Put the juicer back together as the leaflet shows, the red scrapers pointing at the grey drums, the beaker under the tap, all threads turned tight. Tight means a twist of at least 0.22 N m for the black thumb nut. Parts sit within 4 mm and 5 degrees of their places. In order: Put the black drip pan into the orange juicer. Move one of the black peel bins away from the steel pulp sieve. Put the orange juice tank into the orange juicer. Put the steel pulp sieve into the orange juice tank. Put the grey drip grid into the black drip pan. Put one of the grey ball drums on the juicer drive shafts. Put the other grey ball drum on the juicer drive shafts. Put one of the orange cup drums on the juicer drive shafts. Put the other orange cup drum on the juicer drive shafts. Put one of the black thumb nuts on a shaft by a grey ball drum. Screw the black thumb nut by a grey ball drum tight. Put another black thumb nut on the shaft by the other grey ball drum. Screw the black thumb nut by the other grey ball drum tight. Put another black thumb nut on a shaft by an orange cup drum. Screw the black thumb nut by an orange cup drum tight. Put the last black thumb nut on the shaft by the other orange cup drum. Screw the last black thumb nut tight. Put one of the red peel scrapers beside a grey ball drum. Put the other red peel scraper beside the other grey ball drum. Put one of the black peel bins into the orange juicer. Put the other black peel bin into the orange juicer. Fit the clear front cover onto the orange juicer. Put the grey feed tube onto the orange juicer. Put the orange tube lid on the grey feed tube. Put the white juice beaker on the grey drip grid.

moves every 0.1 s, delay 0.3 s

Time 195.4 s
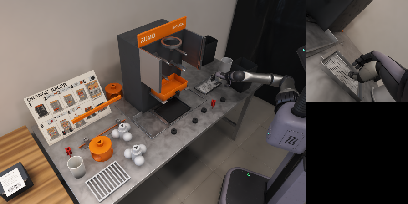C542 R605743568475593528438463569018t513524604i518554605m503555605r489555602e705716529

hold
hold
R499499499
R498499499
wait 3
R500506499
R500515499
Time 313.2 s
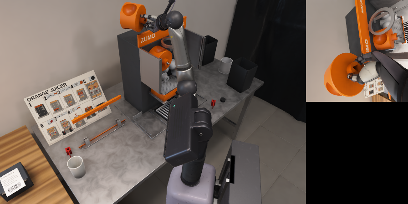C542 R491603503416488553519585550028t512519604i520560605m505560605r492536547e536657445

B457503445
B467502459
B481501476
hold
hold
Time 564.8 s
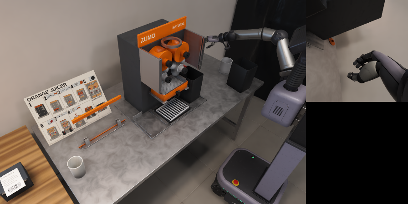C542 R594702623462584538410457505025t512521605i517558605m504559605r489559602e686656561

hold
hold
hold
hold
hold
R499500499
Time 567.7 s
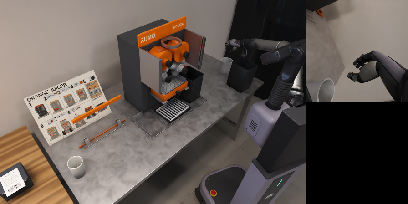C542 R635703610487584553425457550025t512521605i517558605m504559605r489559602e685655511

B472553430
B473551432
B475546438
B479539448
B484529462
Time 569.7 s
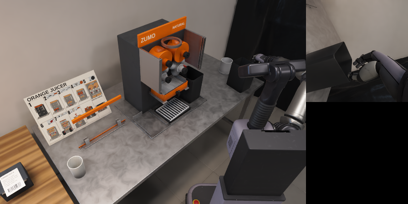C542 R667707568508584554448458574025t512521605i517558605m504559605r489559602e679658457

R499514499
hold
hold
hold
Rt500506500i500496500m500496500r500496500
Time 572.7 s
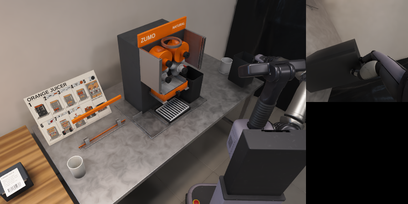C542 R667707568507584553447458574000t512532604i518542605m504545604r490548602e679659457

hold
hold
hold
B499501500
Rt504520491r500494497 B494505501
R499497498 B487511502
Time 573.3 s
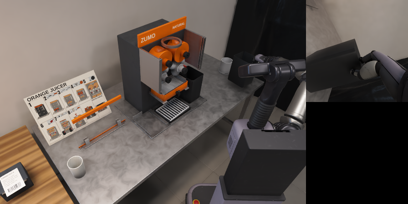C542 R667707568507584553447458573000t512532604i518542605m504545604r490548602e679659457

B479516503
B472521504
B466526505
B461531506
B457535506
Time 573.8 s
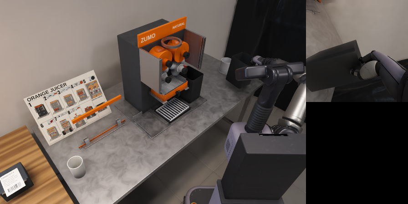C542 R660707562507584553446458573000t513532604i518543605m504544604r489546602e675658453

B452538507
B449540507
B446542508
B445543508
B444543508
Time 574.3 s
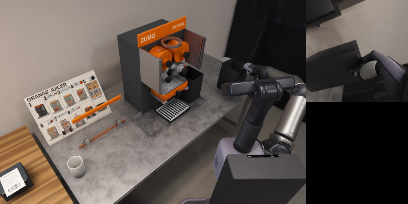C542 R638707541505584553445458572000t513532604i518543605m504544604r489546602e656658433

B445543508
B447542508
B449540508
B452537507
B456534506
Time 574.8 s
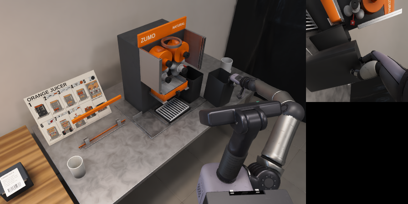C542 R610707513504584554443458570000t513532604i518543605m504544604r489546602e631658406

Rt502520491i499491496m500494497 B461531505
B467527505
B473522504
B479516503
B486511502
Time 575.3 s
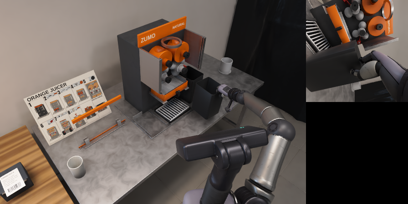C542 R588706489502584554441458569000t513532604i517543605m504544604r489546602e611659382

B494505501
hold
hold
hold
hold
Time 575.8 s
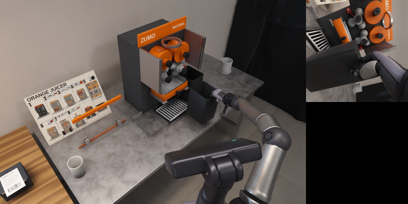C542 R580706481502584554440458568000t512532604i517543605m504544604r489546602e603659372

R490498494501499501500
R480500490502497501500
R466503480503495502500
R454504469504493502500
R447503460505493502500
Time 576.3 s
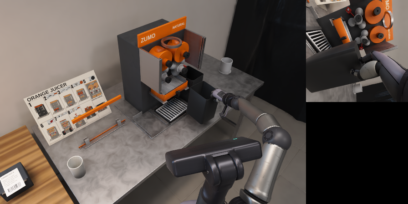C542 R579707481501584554440457568000t512532604i517543605m504544604r489546601e603658372

R443500455505493501500
R441498454505495501500
R440497455505496500500
R439497458504498499500e497498501
R438498459504499498500e487494505
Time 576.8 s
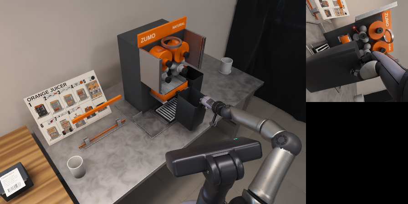C542 R560709469496581558436453561000t512532604i517543605m504544604r489546602e610659368

R440503460503500497500e479491509
R444508461502501497500i500492497r501495498e474490511
R458510467501502497500e477492509
R472510474501502497500e483496508
R485507484e490499505
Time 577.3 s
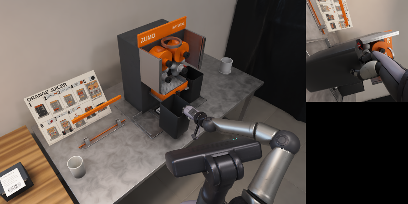C542 R536709452497579562433452557000t512532604i517543605m504544604r489546602e608658368

Re496500503
hold
hold
hold
R495499503
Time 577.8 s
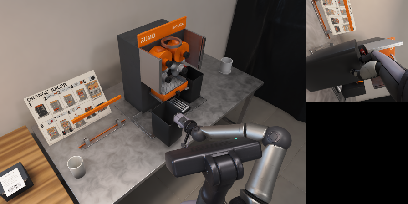C542 R527713445501578562433454558000t512532604i518543605m504544604r489547602e601655371

R490499509
R481500519501501501500r501494497
R475500527
R470501533501502501500e464508521
R468501535e461510521
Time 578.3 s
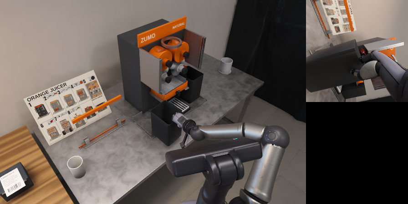C542 R525713446501578562433454558000t512532604i518543605m504544604r489547602e600655372

R467501536501501500500e459512520
R467500536501501500500e458513518
R467500535e458514516
R469500533501501501500e459515514
R475500527e466514511
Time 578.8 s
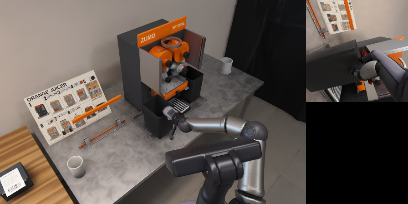C542 R513714460502578562434454560000t512532604i518543605m504544604r489546602e586658379

R482499520502501501500e475512507
R490498511e486508504
Re495505503
hold
hold
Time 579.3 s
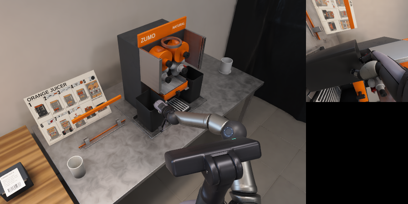C542 R503715472503578562435454560000t512532604i518543605m504544604r489546602e570663384

hold
Ri499493497m500493496
R499498499
R498500500
R496502502500500500500
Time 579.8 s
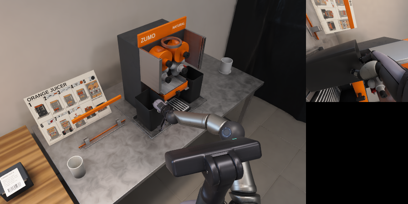C542 R502715473503578563435454560000t512532604i518543605m504544604r489546602e569664385

R494504504500499500500
R493504504
R492503504
R494501503500500501500
R496502503499500502500
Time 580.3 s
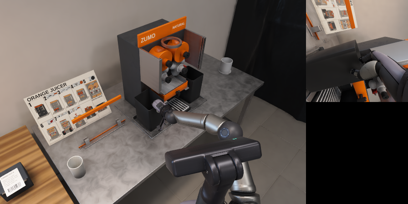C542 R501716474502578562435454560000t512532604i518543605m504544604r489546602e567665385

R498502504498500503500
R500503506498500503500
R500503506498500503500
R501504506498500503500
R500505504498500503500
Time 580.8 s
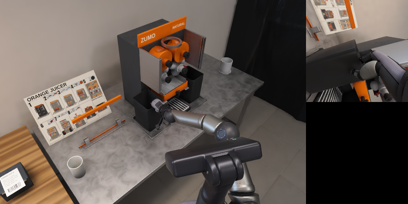C542 R500717476501579561435454561000t512532604i518543605m504544604r489547602e565666386

R500505503
R499505502
Rt504520492i499494498r502493496
hold
hold
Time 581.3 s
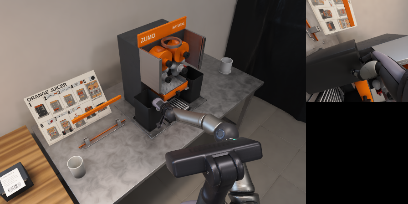C542 R501717478498581559437454562000t512532604i518543605m504544604r489547602e564668387

R496502498501499500500t505520492i500493497r500494497
R496500496501499499500
R495499493503499497500
R496497490504500496500
R500494488504500496500e509494498
R506492488
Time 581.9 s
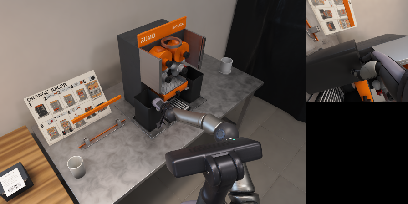C542 R500717478499581559436454562000t512532604i517543605m504544604r490548601e564668387

R508490490502500499500
R507489492
R504491494
hold
hold
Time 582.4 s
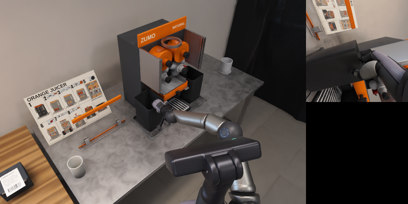C542 R502715474502579562434455560000t513532604i518543605m504544604r490547601e567665386

hold
hold
hold
hold
R500498499
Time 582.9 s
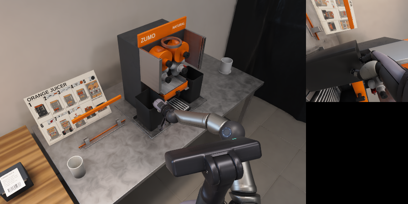C542 R502714473502579562434455560000t513532604i518543605m504544604r490547601e569663385

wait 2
R500499500
R499500501501499500500
R497503503502498500500m500492495
R495505504502498499500
R493505504
R493504503501499500500
R493501502
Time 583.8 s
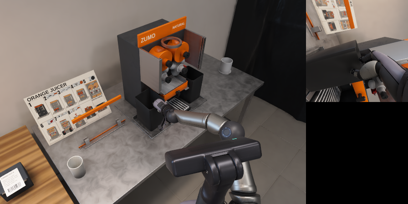C542 R502715474502578562434455559000t513532604i518543605m505544604r490547601e569664385

R495501502500499502500
R497501503499500502500
R499502504498500503500
R500502505498500503500
R501503506498500503500
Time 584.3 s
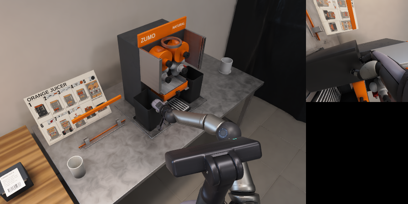C542 R500717476501578563433454558000t513532604i518543605m505544604r490547601e566666386

R502504507499500503500
R503505506499500503500
R503507506499500502500
hold
hold
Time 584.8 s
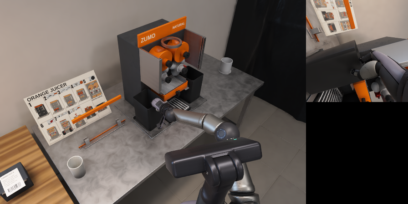C542 R500716477498580560434454559000t512532604i518543605m505544604r490547601e565667387

R501508504
hold
hold
R501506502500500500500
R500505500501500499500
R499503497502500498500
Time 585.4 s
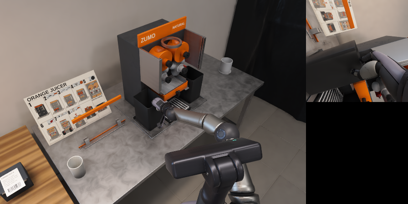C542 R500716478497580560435453560000t512532604i518544605m505544604r490547601e565668387

R499501494504500496500
R504497491504500497500
R508493490503500498500
R509490491
R507489493
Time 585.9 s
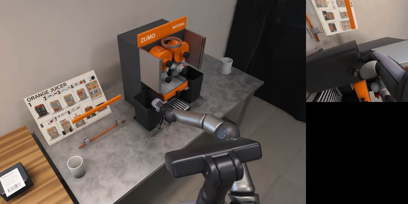C542 R500717476500579561433455559000t513532604i518543605m505544604r490547601e565667386

hold
R501495497501500500500
hold
hold
hold
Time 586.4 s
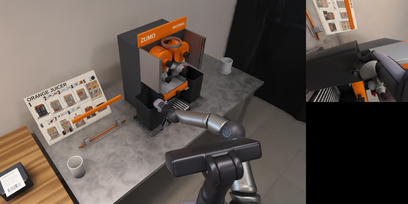C542 R503714474501578562432455558000t513532604i518543605m505544604r490546601e569663385

hold
R499497499500500499500
R498498500499499498500
R498497501498498498500
R497497501498498498500
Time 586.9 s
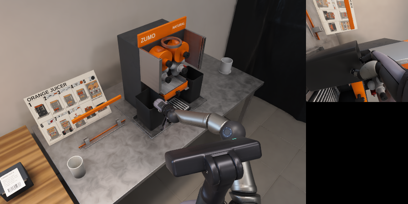C542 R503714474501578563432455558000t513532604i518543605m505544604r490546601e569663385

Re493498498
hold
hold
hold
hold
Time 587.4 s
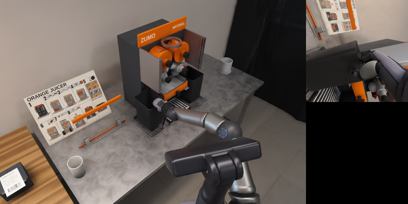C542 R502714474503580560430459558000t513532604i518543605m505544604r490546601e565661383

R499500500
R498501501
R496504503
R495506504
R494506504
R493504503500500500500
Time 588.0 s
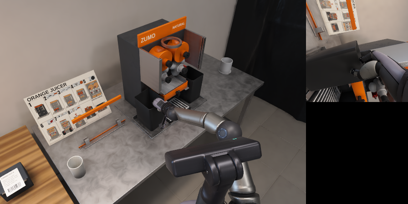C542 R502714475503580560430459558000t513532604i518543605m505544604r490546601e565662384

R493502502
R494501502
R496502504499500502500
R498502505498500503500
R500503506498500503500e498506503
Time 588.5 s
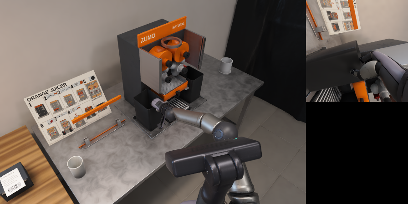C542 R500717476503580560430459558000t513532604i518543605m505544604r490546601e562664384

R501504507498500503500e498506503
R501505507498500503500e499507504
R502506507498500503500e499507504
R502507506m499492496r501496498e501508505
R502508506e501508505
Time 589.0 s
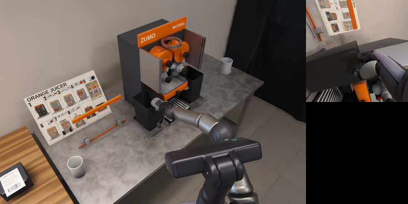C542 R499717478501581558431458559000t513532604i518543605m505544603r490546601e560665385

Re502507505
Rm500493497r500497499e502507505
Re503506504
Re503506504
Re502506504
